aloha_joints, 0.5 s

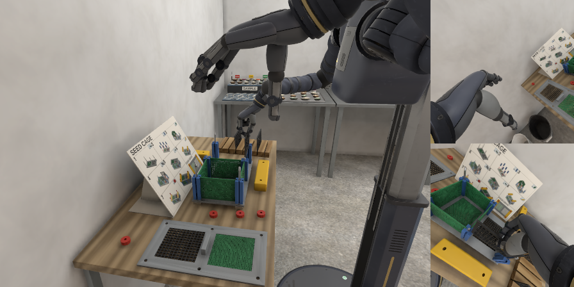R joints -1 52 -26 121 28 -61 39, 422 -252 208, -7 7 -100, 99 11 -6, 0, tips 17 42 123, 21 56 124, 4 55 122, -10 40 66, -22 39 60. L joints -60 60 89 122 104 -66 -14, 359 470 551, 29 -9 -95, -91 27 -30, 96, tips 15 12 123, 21 -106 124, 4 -106 125, -13 -107 122, -28 -104 102. Torso joints 909. Base. Camera 305 863 647, 22 -89 -40, -97 -22 -3
[-1.045, 1.041, 1.552, 2.130, 1.810, -1.152, -0.245, 1.00, 0.015, 0.012, 0.123, 0.021, -0.106, 0.124, 0.004, -0.106, 0.125, -0.013, -0.107, 0.122, -0.028, -0.104, 0.102, -0.012, 0.902, -0.455, 2.110, 0.483, -1.066, 0.676, 0.00, 0.017, 0.042, 0.123, 0.021, 0.056, 0.124, 0.004, 0.055, 0.122, -0.010, 0.040, 0.066, -0.022, 0.039, 0.060, 0.909, 0.000, 0.000, 0.000]

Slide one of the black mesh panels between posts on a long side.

[-1.045, 1.041, 1.552, 2.130, 1.810, -1.152, -0.245, 1.00, 0.015, 0.012, 0.123, 0.021, -0.106, 0.124, 0.004, -0.106, 0.125, -0.013, -0.107, 0.122, -0.028, -0.104, 0.102, -0.017, 0.896, -0.459, 2.096, 0.475, -1.051, 0.672, 0.00, 0.018, 0.058, 0.117, 0.021, 0.048, 0.120, 0.004, 0.048, 0.119, -0.010, 0.040, 0.067, -0.021, 0.039, 0.060, 0.909, 0.000, 0.000, 0.000]
